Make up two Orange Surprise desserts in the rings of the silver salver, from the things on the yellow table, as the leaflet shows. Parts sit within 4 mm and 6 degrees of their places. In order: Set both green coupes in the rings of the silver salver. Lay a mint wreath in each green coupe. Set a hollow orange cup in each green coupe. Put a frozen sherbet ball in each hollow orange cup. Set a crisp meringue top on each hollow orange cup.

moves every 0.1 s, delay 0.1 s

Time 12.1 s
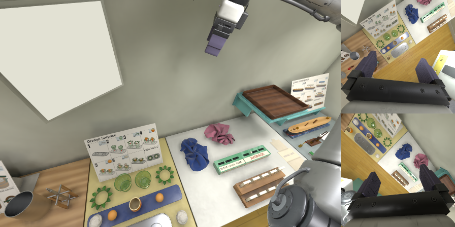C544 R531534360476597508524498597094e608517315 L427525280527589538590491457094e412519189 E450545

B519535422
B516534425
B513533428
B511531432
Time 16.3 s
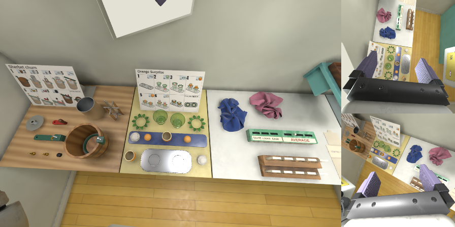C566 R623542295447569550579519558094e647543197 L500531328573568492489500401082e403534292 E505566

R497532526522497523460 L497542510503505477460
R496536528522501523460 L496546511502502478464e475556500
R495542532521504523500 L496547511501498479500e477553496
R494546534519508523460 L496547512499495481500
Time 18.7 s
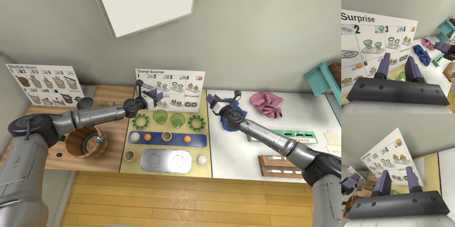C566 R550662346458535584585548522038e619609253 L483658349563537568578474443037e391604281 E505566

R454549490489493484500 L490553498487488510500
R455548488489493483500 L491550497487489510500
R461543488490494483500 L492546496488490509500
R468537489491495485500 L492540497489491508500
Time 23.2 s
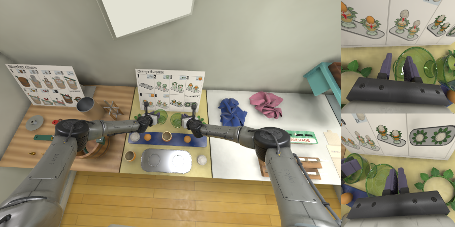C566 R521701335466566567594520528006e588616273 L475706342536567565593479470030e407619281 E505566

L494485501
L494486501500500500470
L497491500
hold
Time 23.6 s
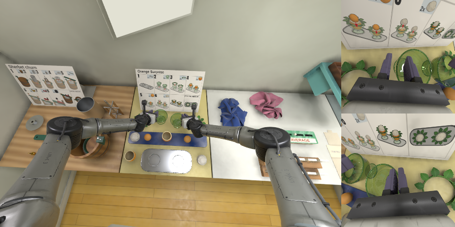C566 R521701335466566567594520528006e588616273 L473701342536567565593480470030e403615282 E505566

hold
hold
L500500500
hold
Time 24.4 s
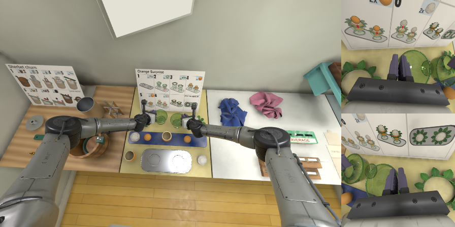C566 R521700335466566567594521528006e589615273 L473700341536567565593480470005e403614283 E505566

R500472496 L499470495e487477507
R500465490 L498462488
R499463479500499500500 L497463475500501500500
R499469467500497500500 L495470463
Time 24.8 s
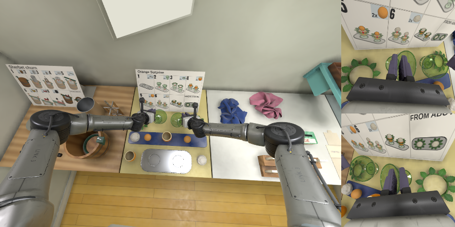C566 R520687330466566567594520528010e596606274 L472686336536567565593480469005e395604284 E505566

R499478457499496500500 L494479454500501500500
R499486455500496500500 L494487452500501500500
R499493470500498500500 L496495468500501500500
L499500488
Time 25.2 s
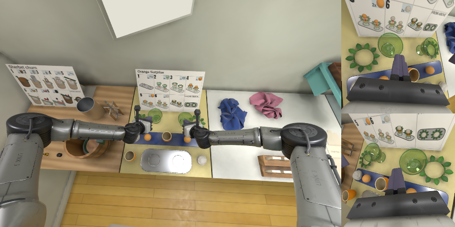C566 R520679314463566565593520532000e604603271 L470679318537567564593480468000e386602279 E505566

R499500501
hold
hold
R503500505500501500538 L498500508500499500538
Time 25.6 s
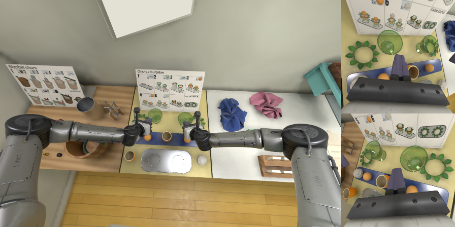C566 R520680314463566565592520532000e604603271 L470680318537567565593480468000e386603279 E505566

R507500512 L496501519500498500500
R512501521500502500500 L493503533499497500500
R517502528500503500500 L490506541499496500500
R520505534500504500500 L489513544499496500500
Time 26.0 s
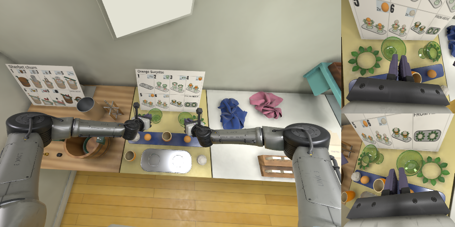C566 R525680322465566566593520529017e605602272 L467681331534567566594480472015e388601281 E505566

R522510536499504500500 L490520538499496500500
R519516530499503500500 L493521525
R514520523500502500500 L497518513
R508519513 L498510504
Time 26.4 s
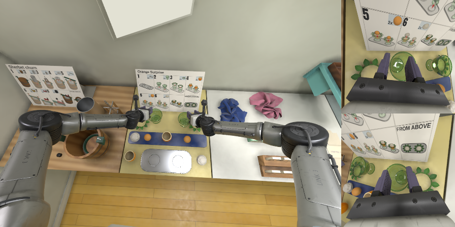C566 R532686335468566567595521525038e602604272 L464689343532568566595479476038e394605283 E505566

R504514506 L499504500
R501507502
hold
hold
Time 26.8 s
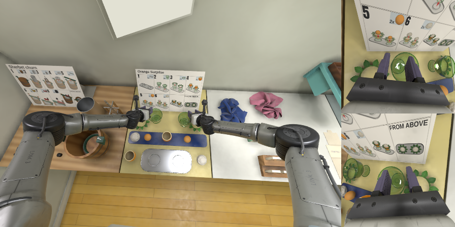C566 R533690337468566568595521525038e601606272 L464690343532568566595479476038e394606283 E505566

hold
R500506500 L500506500
R500512500 L500512500
R500519499 L500518500
R501521500 L500521500
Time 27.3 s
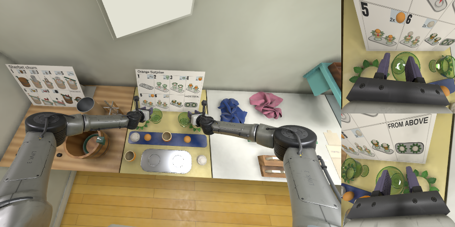C566 R533693337468566568595521525038e599610271 L464693343532568566595479476038e396609282 E505566

R501519500 L500519500
R500514500500500499462 L500515500500500501462
R500508500 L499508501
R500503501 L500503500
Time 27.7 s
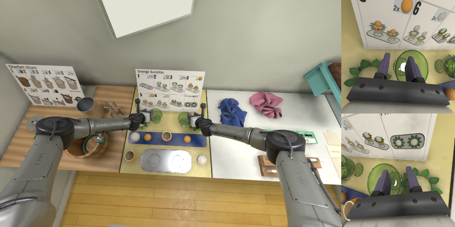C566 R533701337468567568595520525038e596615269 L464701343531568566595480476038e399613281 E505566

R500501500 L500501500
hold
hold
hold
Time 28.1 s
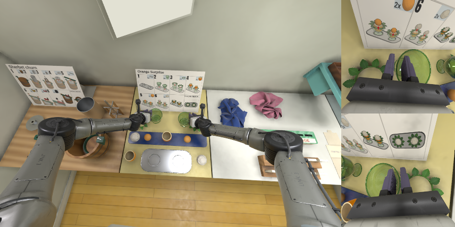C566 R533701337468567568595520525007e596615269 L464701343531568566595480476010e399614281 E505566

hold
hold
R500492500 L500493499
R500482498 L500484498
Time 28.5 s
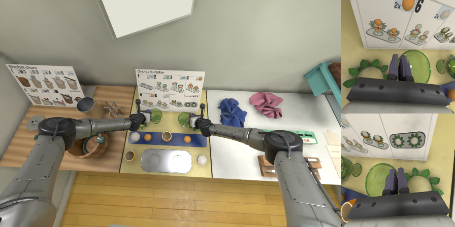C566 R533700337468567567595520525006e596614270 L464700343531568566595480476006e399613281 E505566

R498469491 L500473494
R495463480500498501500 L500466485
R492467466500497501500 L500468471500501499500e477478498
R489476455500496500500e519487494 L500475460500502499500e477485492
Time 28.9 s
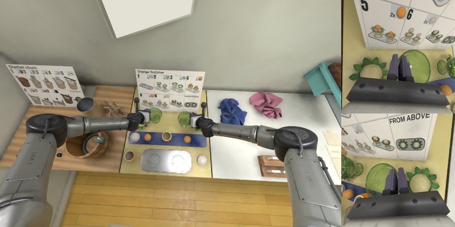C566 R532688331467566567594520526006e605605270 L464689338531568566595480476006e391604281 E505566

R487486448500496500500e515496491 L500483453500503500500
R487493446500495500500 L500490450500503500500
R487499444499495501500 L501496449
R487501445500495501500 L501500449500502500500
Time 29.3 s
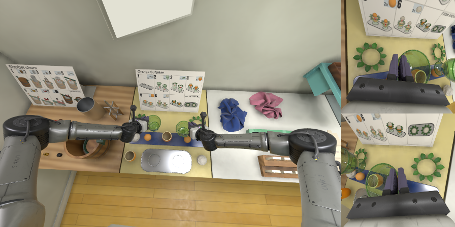C566 R527683309464567565593519532006e610606265 L464683318534568565594480472006e382604275 E505566

R487506446500496500500 L501502450500503500500
R487510447500496500500e499520486 L500504450500503500500
R487515451500496500500e495522487 L500507449500503499500
R490519457500497500500e494524486 L500511451
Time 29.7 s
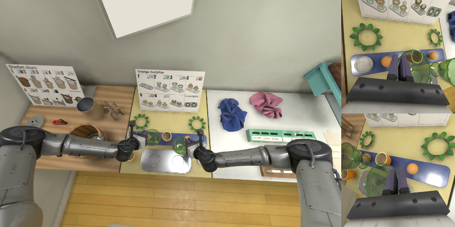C566 R522686286460567563591519538006e610614259 L464684296536568564593481469006e378609268 E505566

R493519470 L500516456500502500500
R496515483500499501500 L501518463e503517488
R499508494 L501517475
R500503498 L500513486
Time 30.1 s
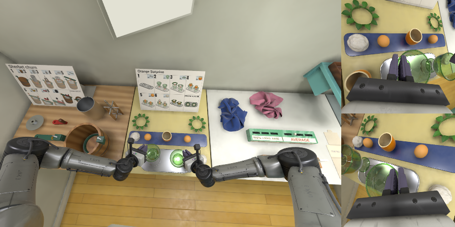C566 R519693275458566562590520540006e609620255 L464690279537568563592481466006e379616262 E505566

L500507494499501500500
hold
hold
L500500500
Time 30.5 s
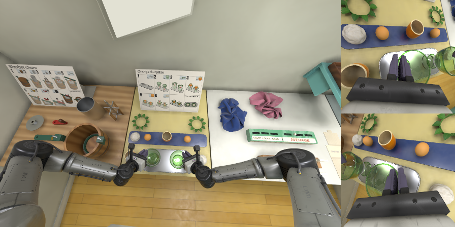C566 R519693274458566562589520540006e608621255 L464693276538569562592480466006e379618261 E505566

hold
R501503499 L501503498500500499500
R503507498499500501500 L503507496
R503511497 L503511495
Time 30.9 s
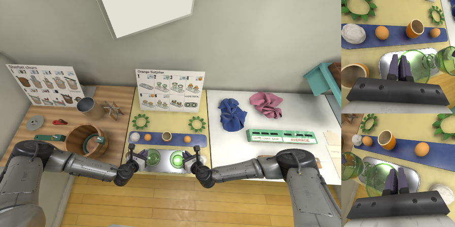C566 R520695274457567561589520540006e609621254 L465695275538568562592480466006e380619261 E505566

R503512499 L502512498
R501511500 L500511500
R500509500500500500518 L499509500499500500518
R500506500 L500506500
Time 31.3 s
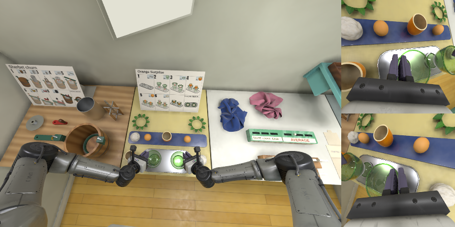C566 R520699274457567561589520540006e608623253 L465700275538569562592480466006e382621260 E505566

R499503500
L500500500
hold
hold
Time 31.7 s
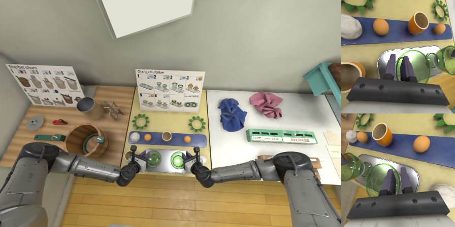C566 R520700274457567561589521540024e607624253 L465700275538569562592480466024e382622260 E505566

hold
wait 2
R500492500 L500492500
R501484501500500500524 L500485501500500500524
R503481505 L498482505500499501500
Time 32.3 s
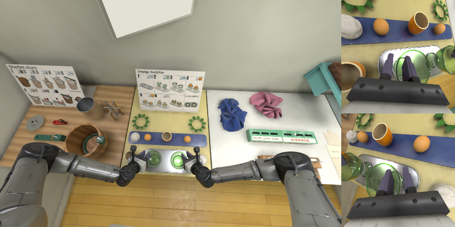C566 R520698274457567561589521540024e609622253 L465698275538569562592479466024e381620260 E505566

R507483511500502499500 L495483511500498501500
R515487523501504498500 L488487524499496502500e493483510
R521490536501506497500e507480511 L482491537499495504500
R527494545501507495500 L478494546498494506500
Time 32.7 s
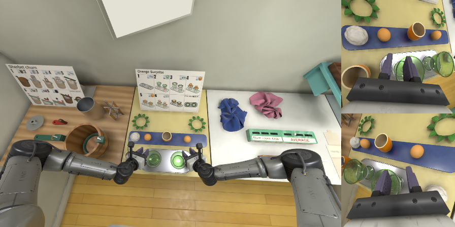C566 R525691280461567563591519537046e612615256 L462692282534570563594482470036e378613264 E505566

R529496548501508495500 L476497549498493506500
R531500547501508495500 L475499549498493506500
R531501547501508495500 L475501549498493505500
R530503548501508494500 L475504550498493505500
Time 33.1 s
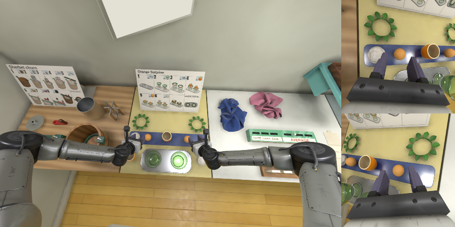C566 R537691301473569568596511526048e614609260 L451691302522574563597489480048e377606269 E505566

R529507547501507495500e494491513 L475508548497493506500
R529513545501507495500 L476513546498493506500
R528518543501507495500 L478519544498494505500e517499516
R524525537501506496500 L481526538498495504500
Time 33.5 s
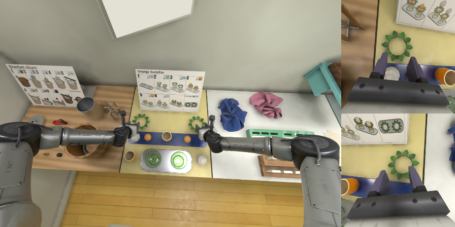C566 R550694321486569571599504516048e610607265 L441695323509578562599496490048e382603275 E505566

R519530529501504497500 L485529531499496503500
R512527518 L490526518
R506519509500501499500 L494519509500499501500
R502510504 L498510504
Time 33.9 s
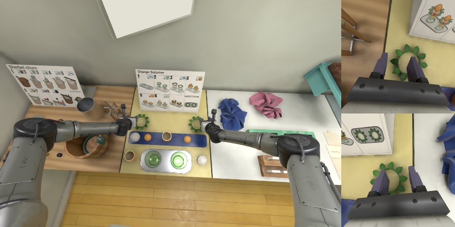C566 R557706332492569572599500511048e603613266 L435706334504579561600500494048e389608277 E505566

hold
hold
R500500499
R501501499 L499501500
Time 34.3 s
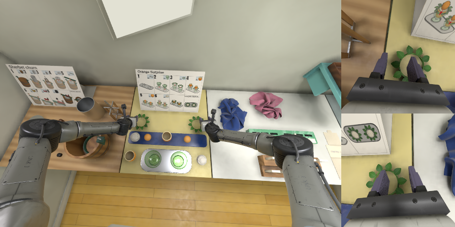C566 R557707332492569572599500511048e603614265 L435708335503579562600500495048e389609277 E505566

R502508499500501500500 L499508500
R503515498 L500515500
R502519498500501500500 L501518500
R501517499500501500475 L500517500500500500475
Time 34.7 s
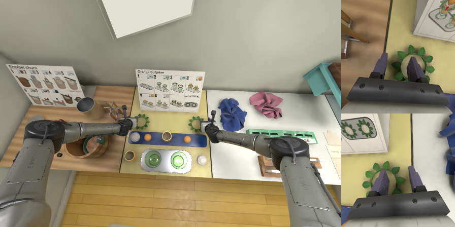C566 R558713332493569572600500509048e600618264 L435713335503579561600500495048e392613277 E505566

R500511500 L499511500
R500505500 L500505500
hold
L500500500
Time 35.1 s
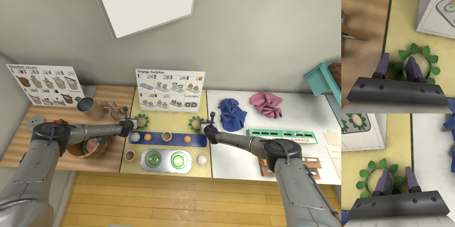C566 R558716332494569572600500509028e598620263 L435716335503579562600500495033e394615276 E505566

hold
hold
hold
hold
R500492500 L500492500
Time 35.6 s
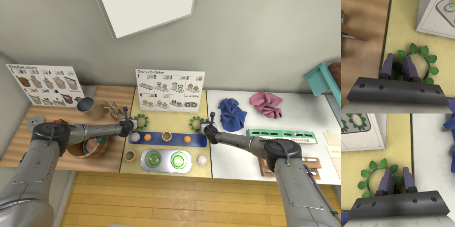C566 R558716332494569572600500509026e598620263 L435716335503579562600500495026e394615276 E505566

R500483500 L500482500
R498469498500499500500 L502468497
R495460494500498500500 L504458492
R490456486500496500500e524468505 L508456482
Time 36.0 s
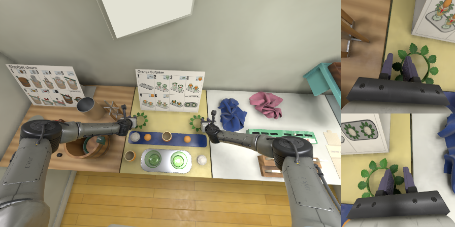C566 R557704330493569572599500510026e605612265 L436704333503579562600500495026e387607277 E505566

R484458477500494500500 L512459472e480476498
R478466468500491500500 L517468461
R473476461500490501500 L519477456
R470486457500489501500 L521488451
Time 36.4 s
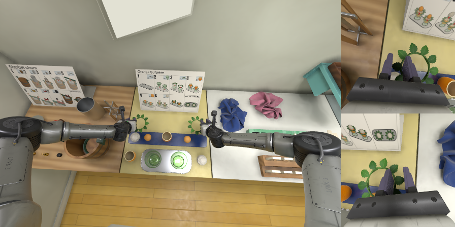C566 R548689318484569571598500521026e613603264 L442689319503579562600500495026e380600275 E505566

R469493455500488500500 L522494449
R469498455500487500500 L522499449
R469500454500488500500 L522501449
R468502454500488500500e492512500 L522502449500499500500e513522497
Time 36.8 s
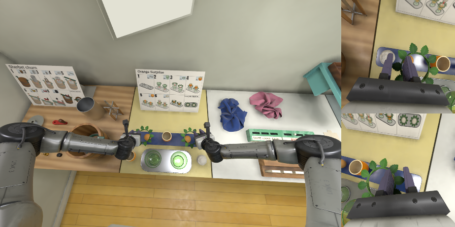C566 R536687299472569567592500538026e613606262 L451688297503579562600500495026e381607272 E505566

R469502455500489500500e488513502 L522503449
R471504458500490500500e492519494 L521503453
R474505461499491500500e494523487 L519505456
R481505470499494500500 L514505467
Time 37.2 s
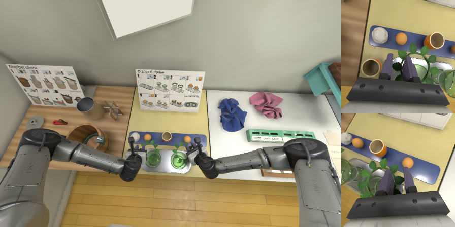C566 R523689280463569562586500552026e610614260 L460689277503579562600500496026e388618270 E505566

R488503483500496500500 L509504480
R494502493 L504502492
hold
hold
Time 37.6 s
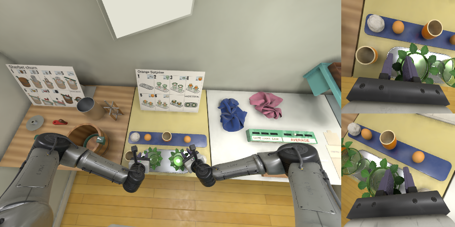C566 R520690275461569561584500555026e608617259 L462690271503579562600500496026e391621268 E505566

hold
hold
hold
R500507500 L500507500
R500514500 L500514500
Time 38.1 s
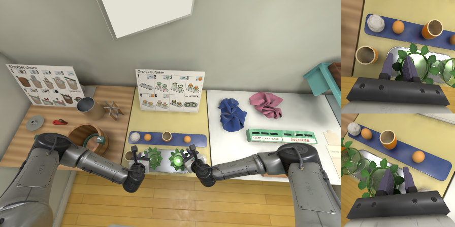C566 R520691276461569561584500555026e608617259 L462691272503579562600500496026e391622268 E505566

R500516499 L500516499
R500514500500500501509 L500514500500500500509
R500509500 L500509500
R500504500 L500504500
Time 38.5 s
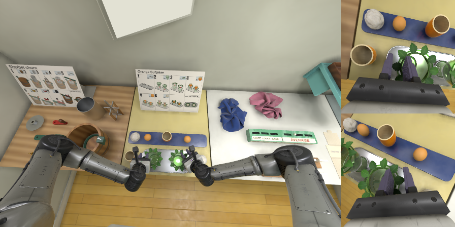C566 R520696276460569561584501555029e606620257 L462697272503579562600500496026e392624267 E505566

R500501500 L500501500
hold
hold
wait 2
R500493500 L500493500
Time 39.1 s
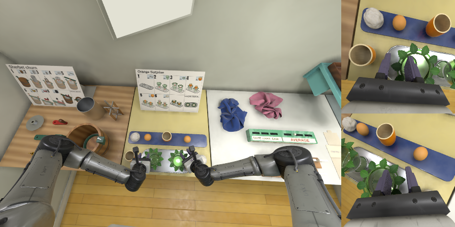C566 R520697276460569561584501555035e606620257 L462697272503579562600500496035e392624267 E505566

R499486502500500500540 L498485500500501500540
R492484510500500500540 L492480502500502500540
R483486519500501499540 L483480504501503500540
R472490529500501499540 L468488506502505500540
